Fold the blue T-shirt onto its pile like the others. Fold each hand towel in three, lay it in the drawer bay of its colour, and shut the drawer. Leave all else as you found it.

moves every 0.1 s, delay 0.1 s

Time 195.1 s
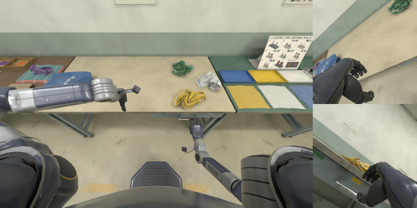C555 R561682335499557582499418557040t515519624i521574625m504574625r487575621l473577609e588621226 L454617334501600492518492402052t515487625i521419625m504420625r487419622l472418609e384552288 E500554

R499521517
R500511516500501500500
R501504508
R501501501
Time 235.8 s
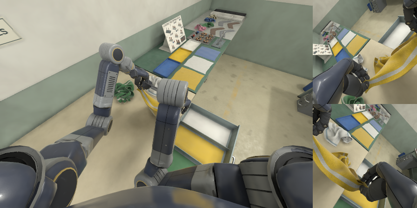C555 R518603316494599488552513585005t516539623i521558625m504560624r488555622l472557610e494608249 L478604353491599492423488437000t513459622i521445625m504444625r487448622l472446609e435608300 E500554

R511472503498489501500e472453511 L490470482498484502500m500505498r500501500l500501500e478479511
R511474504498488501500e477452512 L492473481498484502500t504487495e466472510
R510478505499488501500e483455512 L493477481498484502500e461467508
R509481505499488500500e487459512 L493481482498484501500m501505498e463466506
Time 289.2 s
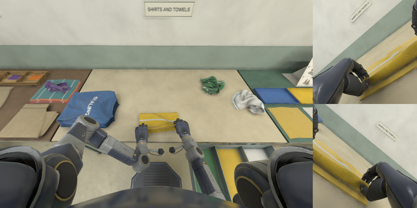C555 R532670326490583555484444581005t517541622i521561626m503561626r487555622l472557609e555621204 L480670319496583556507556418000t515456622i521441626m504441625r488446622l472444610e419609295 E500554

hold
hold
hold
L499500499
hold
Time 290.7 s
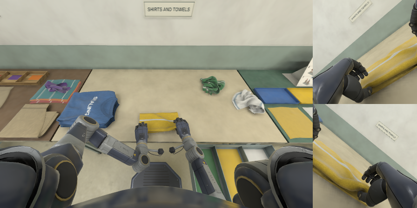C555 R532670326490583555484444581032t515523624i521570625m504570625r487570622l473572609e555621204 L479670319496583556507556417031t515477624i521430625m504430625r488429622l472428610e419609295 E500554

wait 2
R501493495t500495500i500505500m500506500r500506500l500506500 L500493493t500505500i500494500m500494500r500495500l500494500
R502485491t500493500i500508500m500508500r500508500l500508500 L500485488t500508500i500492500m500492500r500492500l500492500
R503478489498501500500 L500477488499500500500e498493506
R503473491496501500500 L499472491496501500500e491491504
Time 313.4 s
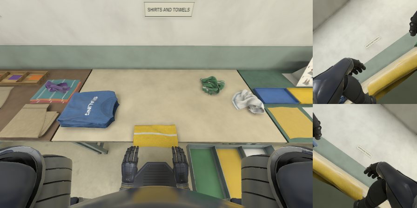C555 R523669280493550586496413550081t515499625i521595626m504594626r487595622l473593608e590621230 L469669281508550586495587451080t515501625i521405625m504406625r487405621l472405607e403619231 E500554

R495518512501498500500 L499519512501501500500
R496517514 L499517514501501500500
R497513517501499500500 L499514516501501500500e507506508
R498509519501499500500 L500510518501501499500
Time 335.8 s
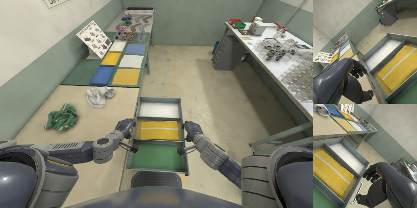C555 R539646304498598518488482598047t515515625i521577625m504578625r488578622l472580609e604604218 L462646308504598518478518404047t515484624i521422626m504422625r488422621l472420609e377585263 E500554

B501501503
B503502511
B507505522
B510508534
B513510545
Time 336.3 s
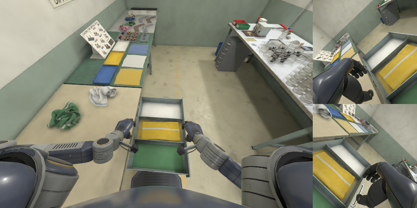C555 R539646304498598518488482598047t515515625i521577625m504578625r488578622l472580609e603604218 L462646308504598518478519404047t515484624i521422626m504422625r488422621l472420609e376586264 E500554

B516512554
B519515562
B520516568
B520517572
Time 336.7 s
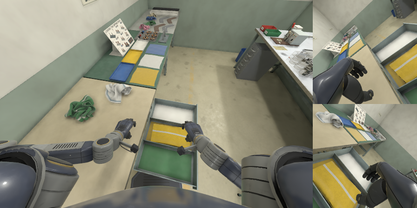C555 R539646304498598518488482598047t515515625i521577625m504578625r488578622l472580609e603604218 L462646308504598518478518404047t515484624i521422626m504422625r488422621l472420609e377586263 E500554

B521518575
B522518576
B521517574
B520517571
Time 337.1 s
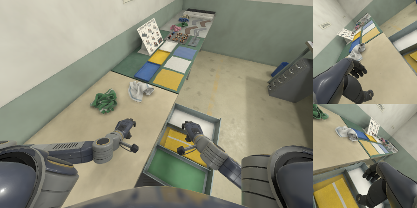C555 R539646304498598518488482598047t515515625i521577625m504578625r488578622l472580609e604604218 L462646308504598518478518404047t515484624i521422626m504422625r488422621l472420609e377585263 E500554

B519516566
B517514558
B515511550
B512509540
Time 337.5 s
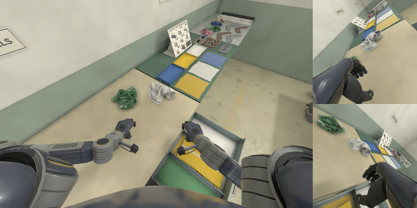C555 R539646303498598517488483598047t515515625i521577625m504578625r488578622l472580609e604603217 L463646308504598518478518404047t515484624i521422626m504422625r488422621l472420609e377585262 E500554

B509506530
B505504518
hold
hold
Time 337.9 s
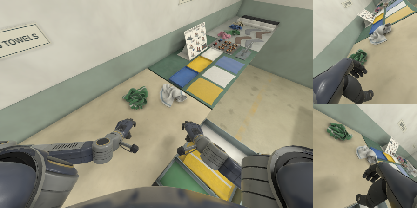C555 R540646303499598517488483598047t515515625i521577625m504578625r488578622l472580609e604603217 L463646307504598518478518404047t515484624i521422626m504422625r488422621l472420609e377585262 E500554

hold
hold
hold
hold
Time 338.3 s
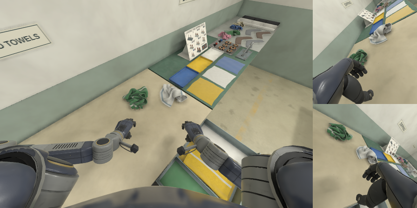C555 R539646304498598518488482598047t515515625i521577625m504578625r488578622l472580609e603604218 L462646308504598518478518404047t515484624i521422626m504422625r488422621l472420609e377585263 E500554

hold
hold
R500500500t500501500i500499500r500499500l500498500
R498500508500502500500t500506500i500495500m500496500r500495500l500495500
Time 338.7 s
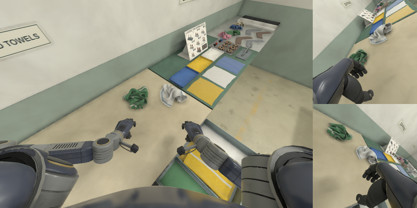C555 R539646304498598518488482598047t515515625i521577625m504578625r488578622l472580609e604604218 L462646308504598518478518404047t515484624i521422626m504422625r488422621l472420609e377585263 E500554

R496500518499504500500
R492500530498507500500m500496500
R489501539497509500500t500504499i500498500m500499500e456546533
R488501542497510501500t500501500i501500500m500499500e444544533
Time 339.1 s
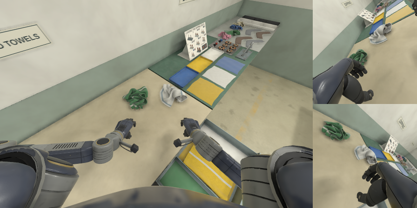C555 R537646312499599516494484599038t515521625i521573625m504574625r488574622l472575609e596614225 L462646308504598518478518404047t515484624i521422626m504422625r488422621l472420609e377585263 E500554

R488502542498511501500t500499500e433539528
R489503542498511500500e421531524
R490504542497511500500t500499500
R492505542497512500500i499500500
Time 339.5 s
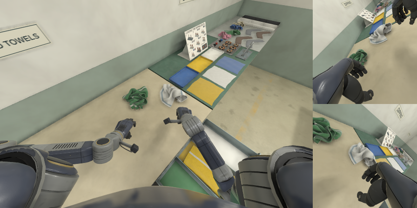C555 R532648331500599511510489599037t515521624i522573625m504573625r488573622l472575609e566632237 L462646308504598518478518404047t515484624i521422626m504422625r488422621l472420609e377585263 E500554

R493506543497512500500e418495530
R494506545498513500500
R495506547498514500500
R496508545498513500500
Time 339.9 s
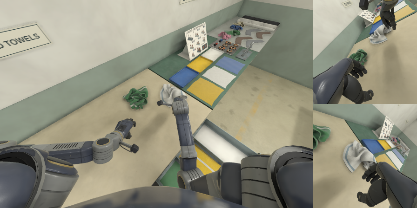C555 R528651350500600504528496596037t515521624i521573625m504573625r488573622l472575609e530631251 L463646308504598518478518404047t515484624i521422626m504422625r488422621l472420609e378586263 E500554

R498509543498513500500
R499515540499512499500
R500523537501510499500
R501531531502508499500
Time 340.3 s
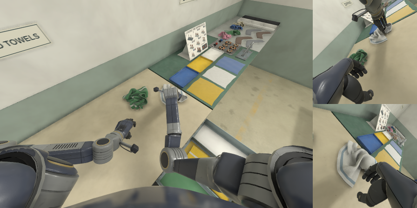C555 R526656368500600499546501589037t515521624i521573625m504573625r488573622l472575609e515620269 L463646308504598518478518404047t515484624i521422626m504422625r488422621l472420609e378586262 E500554

R503534523502506499500
R503530513502504500500
R503523506
R503513501
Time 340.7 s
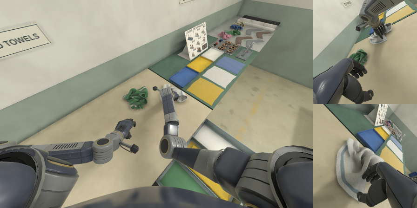C555 R525670379500600499554501584037t515521624i521573625m504573625r488573622l472575609e516616278 L463646307504598518478518404047t515484624i521422626m504422625r488422621l472420609e377586262 E500554

R503504499
hold
hold
hold
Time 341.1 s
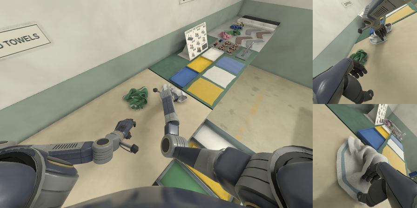C555 R526673380500600500554500584037t515521624i521573625m504573625r488573622l472575609e517617278 L463646307504598518478518404047t515484624i521422626m504422625r488422621l472420609e377586262 E500554

hold
R502499499
hold
R502499498
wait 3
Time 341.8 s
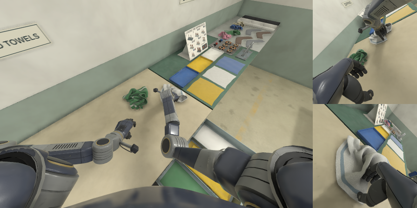C555 R526673379500600500554500584037t515521624i521573625m504573625r488573622l472575609e517617278 L463646307504598518478518404047t515484624i521422626m504422625r488422621l472420609e377586262 E500554

R501500500
R501502500
R501503499
R501503499
R501502499
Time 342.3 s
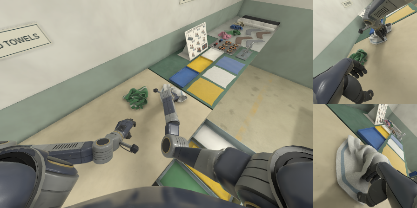C555 R526674380500600500554500584037t515521624i521573625m504573625r488573622l472575609e517617278 L463646307504598518478518404047t515484624i521422626m504422625r488422621l472420609e377586262 E500554

R501502499
R501503499
Ri501500500m500499501
hold
hold
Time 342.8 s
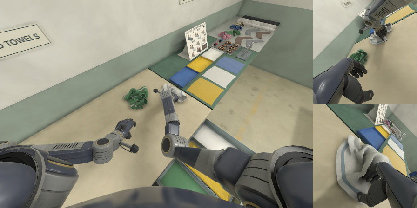C555 R526675380500600501554499584037t515521624i521572625m504572625r488573622l472575609e518617279 L463646308504598518478518404047t515484624i521422626m504422625r488422621l472420609e378586263 E500554

Rt500501500
Rt500505500i500496500m500495500r500495500l500495500
hold
R501503498t500505500i500496500m500495500r500495500l500495500
Rt500504500i500496500m500495500r500495500l500495500
Rt500504500i500496500
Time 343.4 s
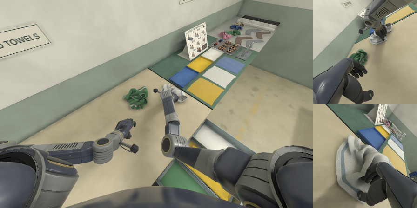C555 R526675380500600501554499584029t515524624i521568625m504567625r488568622l472570609e518617279 L463646308504598518478518404047t515484624i521422626m504422625r488422621l472420609e378586263 E500554

Rt500505500i500496500r500497500
Rt501504499i500499500r500495500l500495500
Rt501511497i499495499m500497499r500495500l500494500
Rt502517495i499491498m500495499r500496500
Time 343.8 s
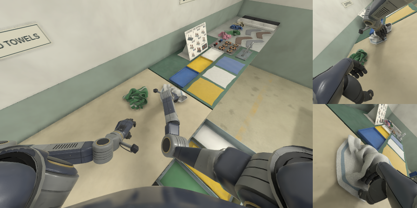C555 R526675380500600501554499584021t515528624i521565625m504564625r488563622l472565609e518617279 L463646308504598518478518404047t515484624i521422626m504422625r488422621l472420609e378586263 E500554

Rt502515495i500491497
Rt501510497i500494498m500497499r500498500l501498500
Rt500504499i500497499r500498500
R501502498t501507498i500495499m500497499r500498500
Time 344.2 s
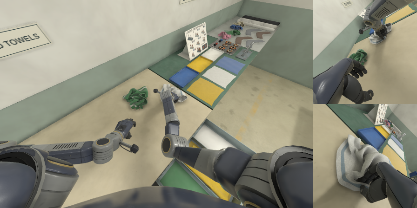C555 R526675380500600501554499584005t515540621i521559624m504560624r488559622l472560609e518617279 L463646308504598518478518404047t515484624i521422626m504422625r488422621l472420609e377586262 E500554

R501503498t501508497i500494498m500496499r500498500l500499500
R501503498499500500500t501509497
Rl500499500
Rr500499500
R501504498i499493498m500496499l500499500
Rt502509497
Rr500499500
Ri500493498m500496499l500499500
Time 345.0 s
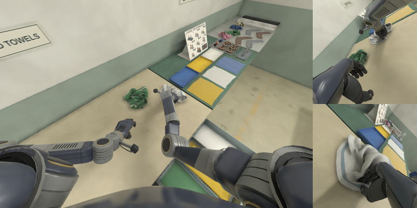C555 R526675380500600501554499584003t515540622i521558624m504558624r488555622l473557609e518617279 L463646308504598518478518404047t515484624i521422626m504422625r488422621l472420609e378586263 E500554

R501503498t502510497
Rr500499500
Ri500493498m500495499l500499500
hold
Rt502511496i500492497r500499500
R501500499500500500500l500499500
R501497499
R501495498m500495498r500499500
R500488497
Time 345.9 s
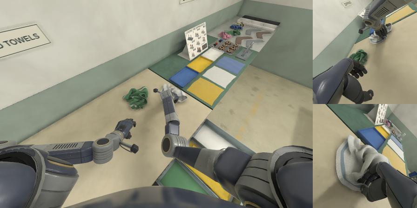C555 R526674380500600500554499584002t514540622i521557624m504557625r488554622l472555609e518617279 L463646308504598518478518404047t515484624i521422626m504422625r488422621l472420609e377586262 E500554

R500480497499500500500i499492498
R500475497499499501500
R500473496500497501500t502512496
R501473495500496500500i499492497m501495498r500499499l500499500
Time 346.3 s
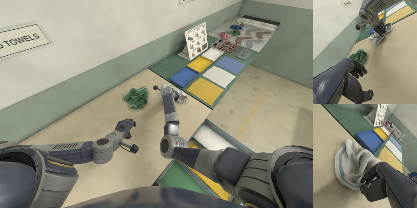C555 R526665379500600500553500585002t514540622i521557625m504557625r488554622l472555609e516617278 L463646307504598518478518404047t515484624i521422626m504422625r488422621l472420609e377585262 E500554

R501474494500497500500r500498499
R500478494500497500500t503513495i500491497l500499500
R500483494i500491497r500499500
R501490496500499500500
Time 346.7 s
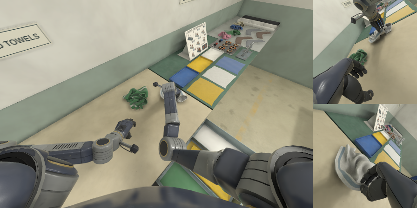C555 R526655377500600500549500587002t515540622i521557625m504557625r487552621l472554609e515617276 L463646308504598518478518404047t515484624i521422626m504422625r488422621l472420609e377585262 E500554

R501496498t502513495m500495498
R501499499
hold
Rr500499500
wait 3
L501500499
L501501500500499499500
L501502500501498497500
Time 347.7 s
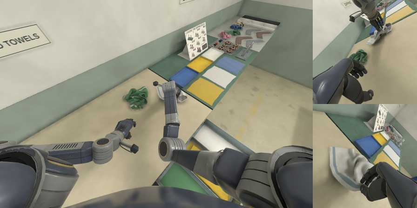C555 R526653376500600500548500588002t515540623i521557625m504556625r487552622l472554609e514617276 L463646308504598518478518404047t515484624i521422626m504422625r488422621l472420609e377586262 E500554

L502502500501498497500e500506488
L502503500501498496500e501508486
L502503501501497495500e500508484
L502504501501497495500e502510482
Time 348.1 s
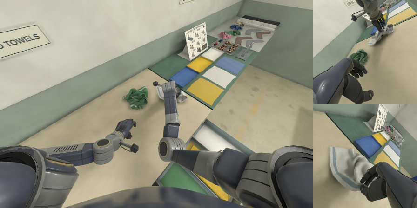C555 R526654376500600500548500588002t515540623i521557625m504556625r487552622l472554609e514617276 L463648308508598519482521404047t515484624i521422626m504422625r488422621l472420609e377588258 E500554

L503504502501497494500e503511480
L503505502502496493500e504512477
L504504502502495492500e506513475
L505504503503496492500e508514473
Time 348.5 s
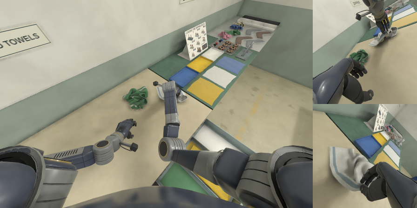C555 R526653376500600500548500588002t515540623i521557625m504556625r487552622l472554609e514617276 L464650309516596522489524403047t515484624i521422626m504422625r488422621l472420609e379593248 E500554

L505504504503496492500e510515472
L506504504503495491500e513516471
L508503505504496490500e516517470
L509502506505496490500e519518470
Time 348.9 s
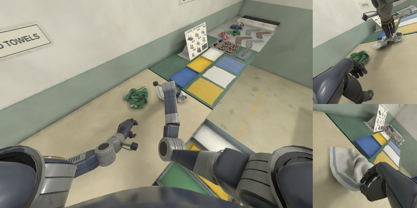C555 R526654376500600500548500588002t515540623i521557625m504556625r487552622l472554609e514617276 L467652312527592527500528404047t515484624i521422626m504422625r488422621l472420609e383600236 E500554

L509501507506496490500e522518471
L510499508506497490500e525518473
L511498510506497491500e529519475
L512497512507498491500e532519477
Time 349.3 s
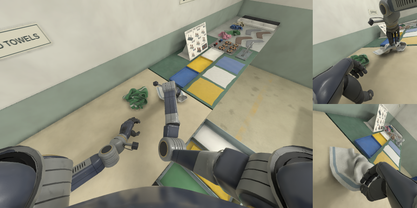C555 R526653376500600500548500588002t515540623i521557625m504556625r487552622l472554609e514617276 L471652316539584536510536407047t515484624i521422626m504422625r488422621l472420609e393607223 E500554

L513495513508499491500e535519481
L513494515508499492500e537519485
L513493518508499493500e539519489
L512492520509500494500e540518494
